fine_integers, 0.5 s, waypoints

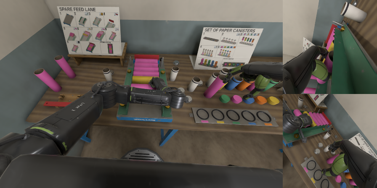R 362 -351 293, 0 0 -100, 91 41 0, 70, tips 15 4 124, 24 89 125, 6 90 125, -10 40 66, -21 39 59. L 493 -42 103, 28 54 -79, -94 0 -33, 47, tips 16 -14 125, 24 -74 125, 6 -76 125, -10 -43 56, -22 -41 51. Base. Head 3 55. Camera 94 0 607, 57 3 -82, 5 -100 0
36161,-35088,29280,-16995,-26387,-35,7044,1488,390,12445,2360,8915,12524,598,8954,12531,-977,4041,6647,-2091,3883,5948,49346,-4214,10279,-18533,16806,2190,4653,1615,-1355,12467,2385,-7416,12541,575,-7599,12534,-1004,-4306,5596,-2169,-4134,5111,0,0,0,513,9579

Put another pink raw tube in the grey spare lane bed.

36178,-35085,29267,-16999,-26396,-28,7075,1444,380,12447,2354,8968,12513,595,8929,12536,-986,4010,6604,-2059,3886,5965,49250,-4272,9624,-18525,16806,2192,3147,1615,-3165,12240,2336,-6608,12351,614,-6625,12315,-1017,-4335,5574,-2114,-4090,5147,-2,-4,-1,514,9574
